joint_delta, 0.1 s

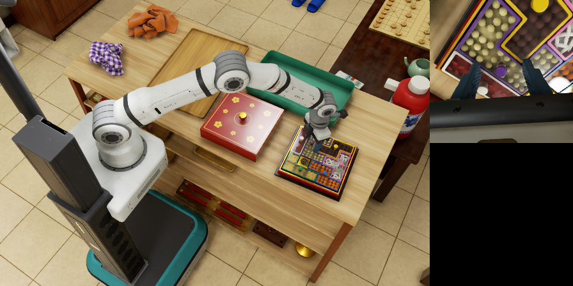R joints 50 61 68 0 51 -10, 496 -523 50, 0 -1 -100, -64 -77 1, 58. Torso joints 546. Base. Camera -400 -681 1314, 46 31 -83, 52 -85 -2

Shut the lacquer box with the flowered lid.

R499480508500512501500 B500500500
